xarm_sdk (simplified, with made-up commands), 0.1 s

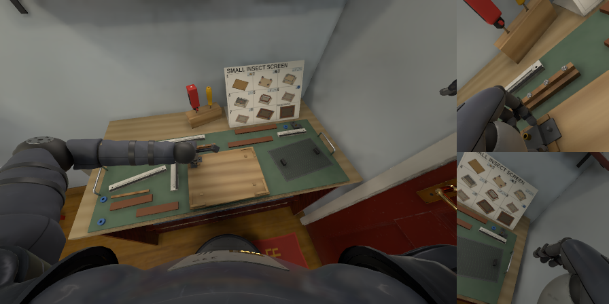R 339 -445 1279, 0 0 -100, 100 0 0, 96, tips 15 -12 123, 21 106 124, 4 106 125, -13 107 122, -28 104 102. L 503 152 862, 0 3 -100, -98 -20 0, 17, tips 15 -25 124, 15 -71 125, 6 -45 63, -10 -43 56, -22 -42 51. Base. Head 0 55. Camera 122 0 1456, 57 0 -82, 0 -100 0
right.set_servo_cartesian([339.0, -444.9, 1278.8, 180.0, -0.1, 90.0])
right.set_gripper_position(850)
right.move_thumb(14.9, -12.0, 123.1)
right.move_index(21.1, 105.6, 124.2)
right.move_middle(3.9, 106.3, 125.3)
right.move_ring(-12.6, 106.7, 121.6)
right.move_little(-28.2, 104.4, 102.2)
left.set_servo_cartesian([502.7, 152.4, 862.0, -179.9, 2.0, -78.4])
left.set_gripper_position(154)
left.move_thumb(15.0, -25.4, 124.4)
left.move_index(14.9, -70.7, 125.3)
left.move_middle(6.5, -44.9, 62.8)
left.move_ring(-10.1, -43.5, 55.6)
left.move_little(-22.0, -42.1, 50.7)
base.move(0.0, 0.0, 0.0)
head.move(-0.1, 55.0)

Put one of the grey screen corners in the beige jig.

left.set_gripper_position(184)
left.move_thumb(15.0, -21.4, 124.4)
left.move_index(14.9, -72.1, 125.3)
left.move_middle(6.5, -43.9, 64.8)
left.move_ring(-10.1, -42.5, 57.6)
left.move_little(-22.0, -41.1, 51.6)
